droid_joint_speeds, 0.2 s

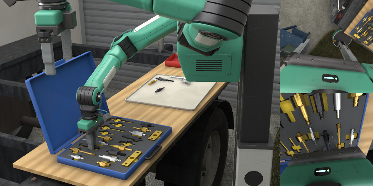R joints 59 14 -96 89 -120 77 99, 488 28 38, -1 0 -100, 33 95 0, 18. L joints 25 111 -7 107 114 -102 14, 389 560 550, 0 0 -100, 0 -100 0, 110. Torso joints 862. Base. Camera 64 1437 827, 15 -92 -37, -99 -15 -4

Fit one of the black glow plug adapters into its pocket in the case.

[0.00, 0.00, 0.00, 0.00, 0.00, 0.00, 0.00, 0.70, 0.00, 0.00, 0.00, 0.00, 0.00, 0.00, 0.00, 0.00, 0.000, 0.000, 0.000, 0.00]
